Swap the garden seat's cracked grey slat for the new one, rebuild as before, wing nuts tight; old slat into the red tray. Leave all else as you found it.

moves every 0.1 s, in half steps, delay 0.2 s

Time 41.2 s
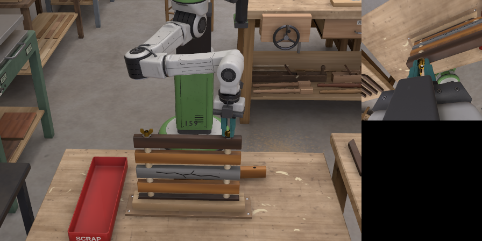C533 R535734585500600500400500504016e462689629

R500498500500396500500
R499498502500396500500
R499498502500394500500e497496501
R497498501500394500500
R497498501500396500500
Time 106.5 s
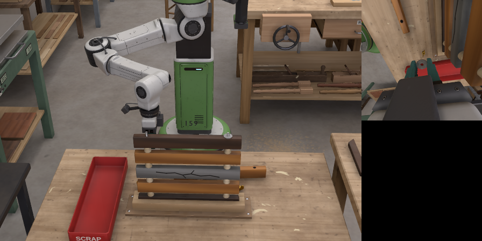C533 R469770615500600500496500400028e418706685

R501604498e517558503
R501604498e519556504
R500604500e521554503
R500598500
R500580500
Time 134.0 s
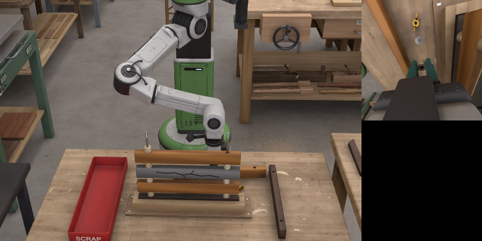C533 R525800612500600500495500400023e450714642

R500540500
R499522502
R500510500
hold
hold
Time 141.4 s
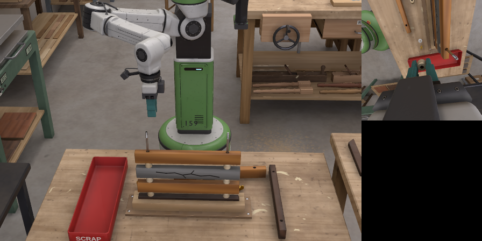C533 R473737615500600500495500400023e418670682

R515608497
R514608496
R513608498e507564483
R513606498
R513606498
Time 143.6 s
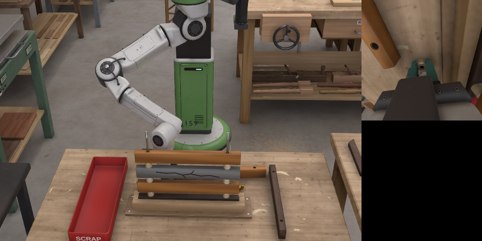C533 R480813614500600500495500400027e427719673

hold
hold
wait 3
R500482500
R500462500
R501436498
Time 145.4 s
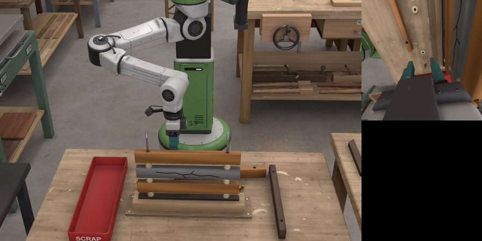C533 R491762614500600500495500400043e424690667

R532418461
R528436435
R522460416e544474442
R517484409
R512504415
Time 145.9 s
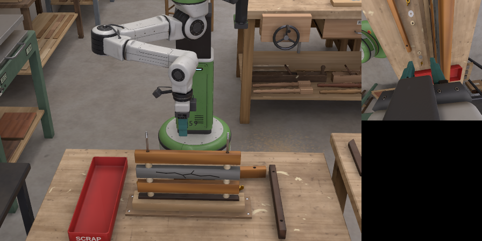C533 R499743601500600500495500400043e432678655

R506534437
R503558463
R500574484e509540489
R500576496
R498560499
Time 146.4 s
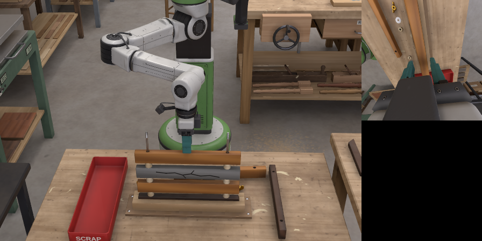C533 R501755587500600500495500400043e439685646

R500538500
R499516502
hold
hold
R500498500500500500460
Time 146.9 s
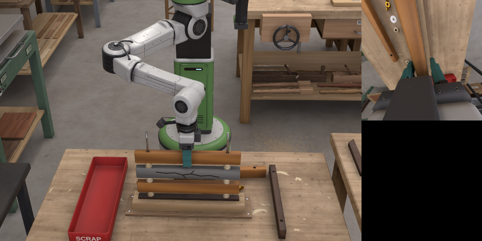C533 R501762587500600500495500400043e439691646

R500498500500500500460
R500500500500500500460
hold
R502500501500500500467
hold
hold
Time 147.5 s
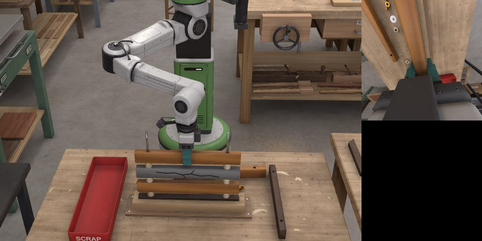C533 R501762587500600500495500400028e439691646

R500498500
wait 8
R500480500
R500460500
R500432500
R500408500e498440503
R500396500e501434503
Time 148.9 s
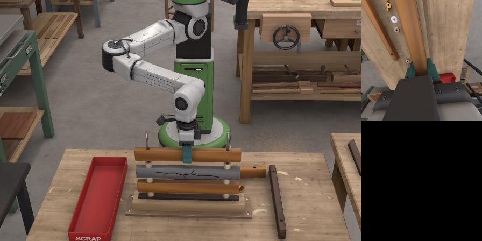C533 R501754587500600500495500400028e439687646

R500394500e501436505
R504398500e505444503
R513408501e513450498
R537434500500508500500e524460486
R559460501500520500500e535470474
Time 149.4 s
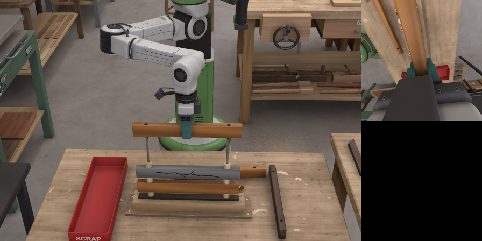C533 R502730587501600500495500400028e440671647

R582480501500528500500e550478461
R597492503500534500500e560484456
R606498503500536500500e568486454
R606500503500536500500e571488455
R604498504500536500500e574490459
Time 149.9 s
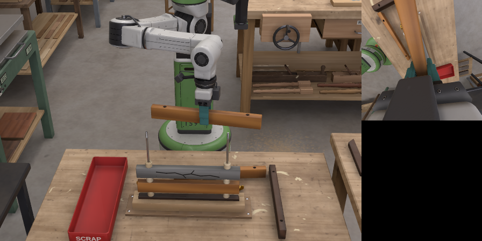C533 R525722587500600500469500405028e454665637

R604498504498536499500e576490463
R605498502498536499500e582488466
R605498502500536500500e585494468
R604498504501536498500e588496472
R604498504501536498500e589496477
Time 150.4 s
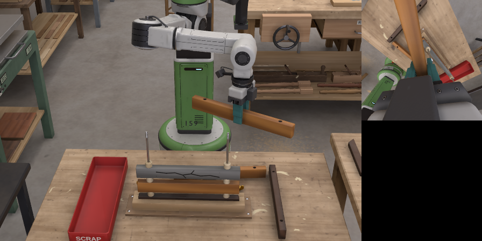C533 R553722588499600500438499421028e477662627

R605496502498536499500e593496482
R605500502498536499500e596500485
R601514505498536499500e594508489
R595530503500536500500e592520492
R580554502500532500500e577534493
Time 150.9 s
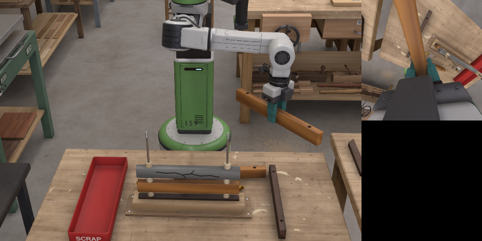C533 R579723589500600500417500445028e502662622

R562576501498528499500e559542494
R538592501498524499500e538548494
R517600503500522500500e520556493
R503604502501522498500e508556493
R500606500501522498500e505558496
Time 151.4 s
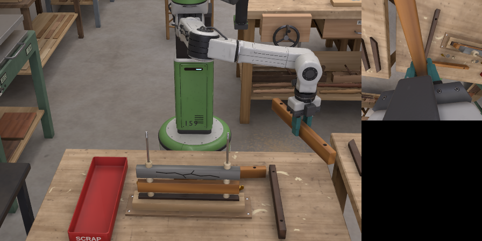C533 R596742590499600500405499470028e517674620

R500606500500520500500
R499604502498522499500
R499604502498522499500e512556502
R498604499500522500500e519554506
R500604500500520500500e520562509
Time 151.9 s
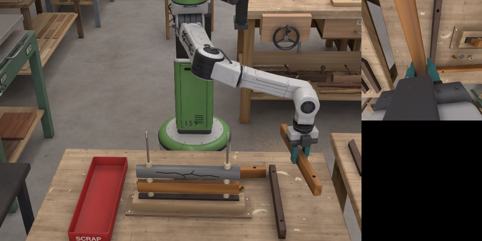C533 R597771590500600500400500491028e520691620

R499604502500516500500e521568512
R497602501e522566515
R500596500498502499500e525562517
R500580500e522552517
R500560500e519538515
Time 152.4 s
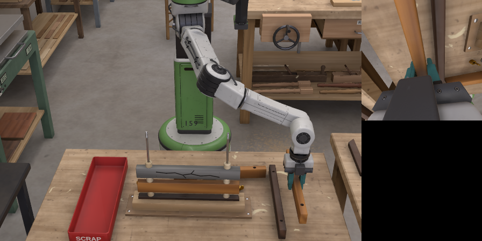C533 R596800590499600500400499504028e526708624

R498538499
R500520500
hold
R500498500
hold
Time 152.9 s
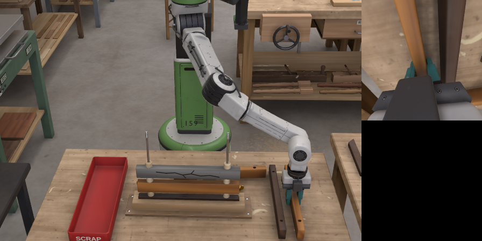C533 R596813589500600500400500504028e530715627

hold
R500500500500500500515
hold
R501498503
hold
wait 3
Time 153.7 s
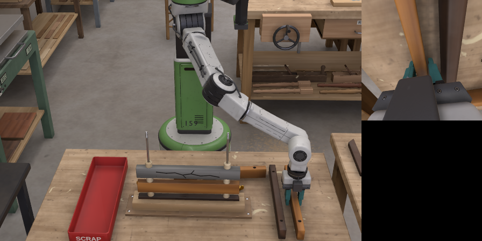C533 R596813590500600499400500504043e529715627

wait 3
R500482500
R500458500
R498428499
R497408501502498501500e475438479
R494394499503490502500e477426480
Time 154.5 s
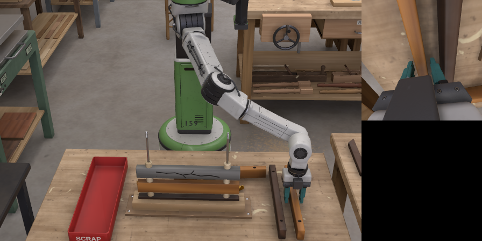C533 R596805590500600499400500504043e526710624

R489390499505482503500e478432483
R485390498506476506500e479434488
R485390498506472506500e484436491
R485390498506472506500e487434495
R482390499508474507500e489438499
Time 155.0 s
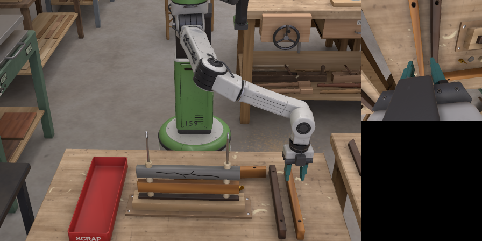C533 R593775589497600503401497487043e520691620

R483388497508474507500e492436502
R483392497506472506500e494442503
R480390498506472506500e493442505
R473392499508474507500e489444507
R458398497508474507500e477446508
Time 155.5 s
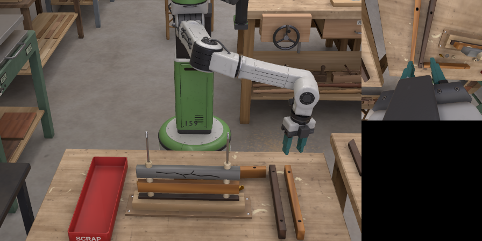C533 R589748588491599506407494464043e517674620

R439408498506472506500e459448507
R419426500506472506500e441456506
R405448501506474506500e427466507
R396470501506474506500e420478507
R389484501506472506500e413486511
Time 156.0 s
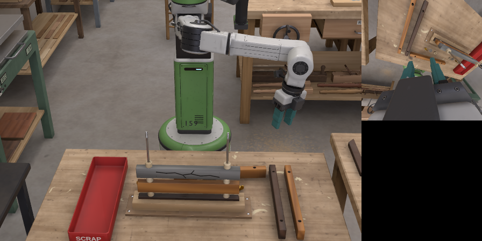C533 R570723588483598508421492439043e504661622

R386494502508472507500e413490515
R386498502508474507500e416492519
R388498503506474506500e419494521
R388498503506472506500e419496525
R389500501506472506500e420496531
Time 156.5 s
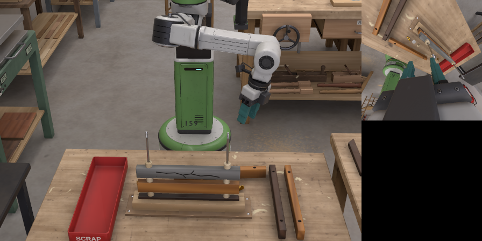C533 R540721588476597509440492421043e480658627

R389500501506474506500e426494534
R386498502506474506500
R386498502506474506500
R387500500506474506500e432500542
R389500501506472506500e439498543
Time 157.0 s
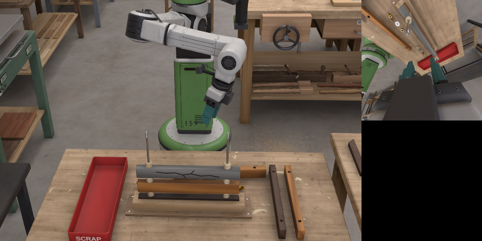C533 R509721588469595507462494408043e459658636

R389498501505472507500e438498548
R389500501505472507500e443502548
R393502501506474506500e447504548
R401510501506476506500e455506543
R426530501504484505500
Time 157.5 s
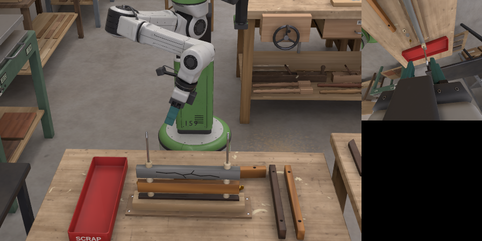C533 R482721588463593503485498401043e442658649

R453554501502492501500
R479582500
R493600501e493556489
R503610499e500556484
R502608501
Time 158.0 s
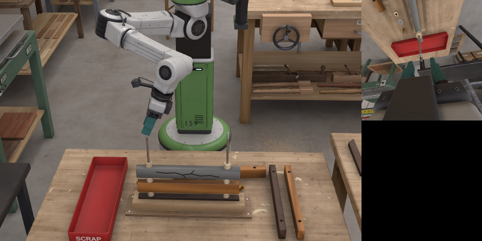C533 R467739588461592502495500400043e436668652

R500602500
R500588500
R502564501
R501540503
R500518500
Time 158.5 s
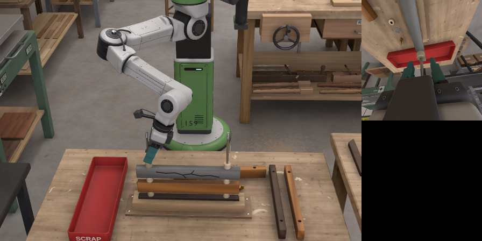C533 R467763588461592502495500400043e436684649

hold
R500498500
R499498502500500500460
R500498500500500500460
R500500500500500500460
hold
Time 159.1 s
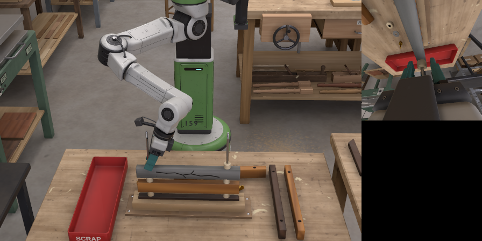C533 R468766588461592502495500400043e436685649

hold
R500498500500500500465
hold
hold
hold
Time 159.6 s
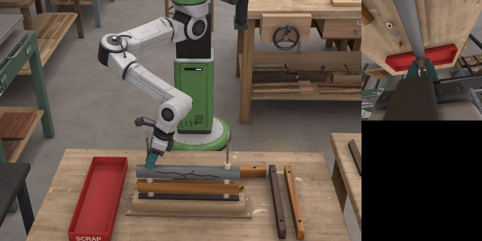C533 R467766588461592502495500400023e436685649

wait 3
R500482500
R500462500e498468503
R500434500
R502412501
R501400503
R500396500e503436511
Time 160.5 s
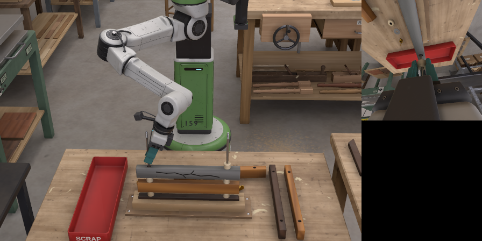C533 R468756588461592502495500400023e436677650

R500394500
R500396504
R503416518
R508438534
R512464560e488464533
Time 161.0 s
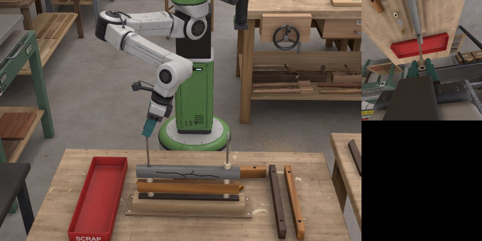C533 R468726590462592501495500400023e436661655

R518490582e482472540
R525516590e481490533
R529540583
R531566563
R532586541
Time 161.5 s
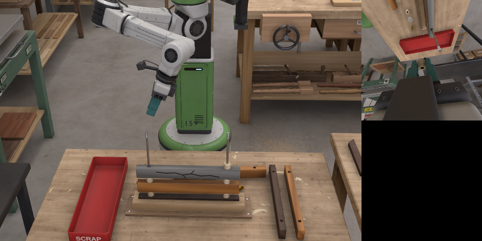C533 R472724608461592501496499400023e431657663

R530596520
R528600504500500500500e510558462
R526602499
R527602497
R525602496
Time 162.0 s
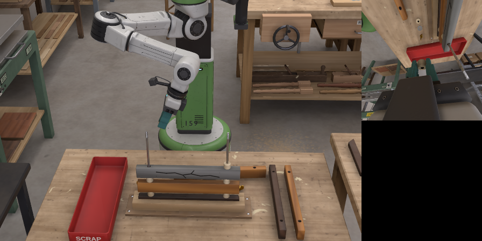C533 R481751615461592502495500400023e432672655

R525602496
R525602496
R527602497e530566471
R524602498e533566475
R520602497
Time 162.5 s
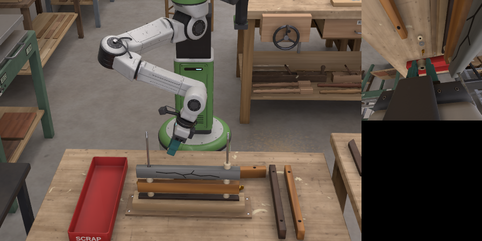C533 R488780614461592502495500400023e439693646

R514602499
R509598500
R504582500
R500560500
R500538500
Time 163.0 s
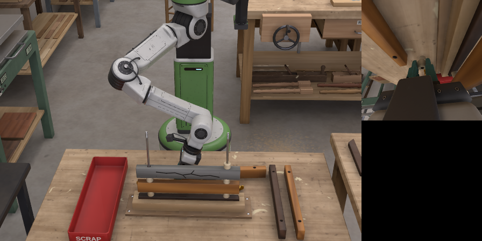C533 R491806614461592502495500400021e446711644

R500522500
R500508500
hold
hold
R500498500500500500522
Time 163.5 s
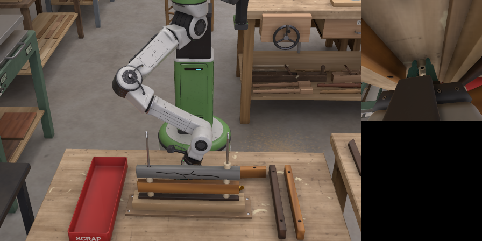C533 R491812614461592502495500400021e447715645

hold
hold
R500500500
hold
hold
hold
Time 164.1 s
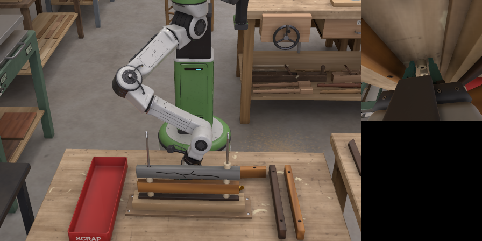C533 R491812614461592502495500400043e447715645

hold
R500482500e499484495
R500460500
R502432501
R506412501
R517400498
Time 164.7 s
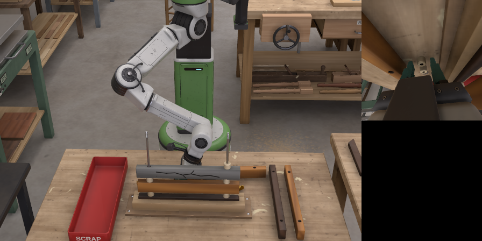C533 R491804614461592502495500400043e445709644

R531398499e503440483
R541400500e513442477
R546402501e518444476
R547404499
R547404499
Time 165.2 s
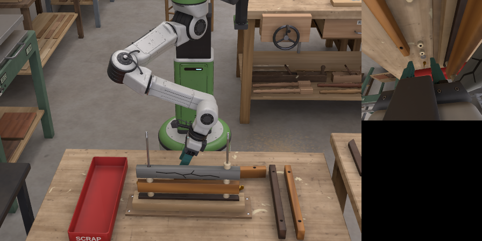C533 R500777614461592501495500400043e446694640

R547402499
R548402500e539406476
R548404500e544398479
R548404500e545406486
R547404499e548406493
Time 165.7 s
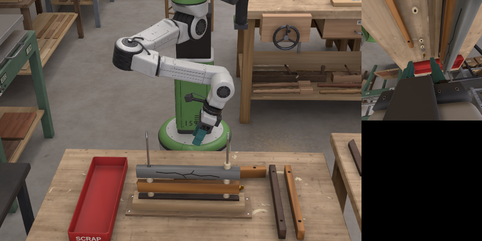C533 R511753613461592501496499400043e455674634

R550404494e546418496
R551410476e548444493
R550422457e550462489
R545442433
R540464414
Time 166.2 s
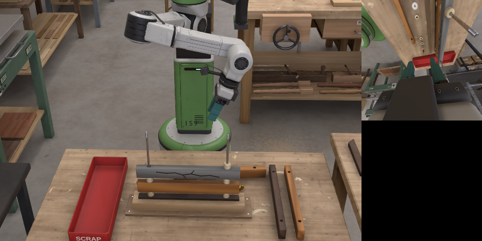C533 R526726608461592502495500400043e468655632

R532488408
R525508415
R515536437e534530480
R507564463e522538482
R503586483e509550484
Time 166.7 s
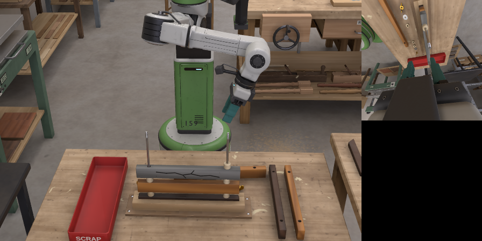C533 R534723588461592503495501400043e482660626

R500604496e503558486
R500610500e502564488
R499606502e500562491
R499598502e504554493
R500586500
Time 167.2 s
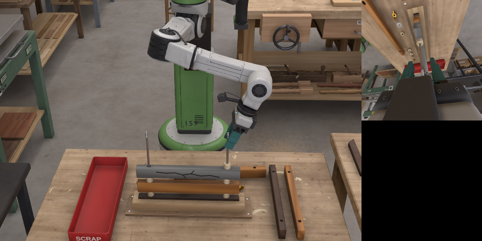C533 R535748585461592502495500400043e484676622

R500562500
R500538500
R500516500
hold
R499498502
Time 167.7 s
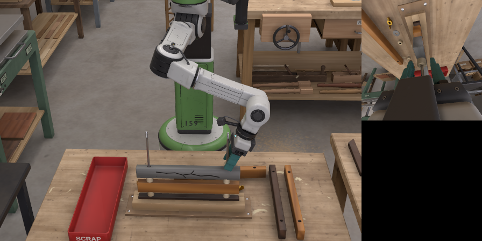C533 R535766585461592502495500400043e485685621

R499498502500500500460
R500500500500500500460
R500500500500500500460
hold
hold
R500498500500500500466
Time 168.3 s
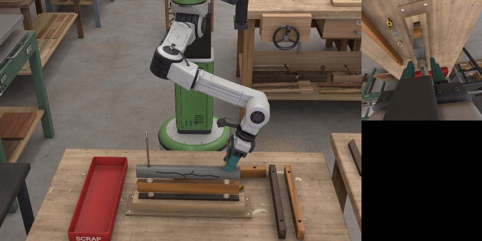C533 R535766585461592502495500400038e485685621

hold
hold
hold
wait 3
R500482500
R500462500
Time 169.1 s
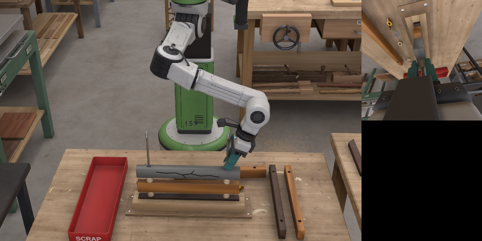C533 R535766585461592502495500400023e485685621

R500434500e496458502
R499414502e494442506
R500398500e492438509
R502396501e494442510
R501394503e499442511
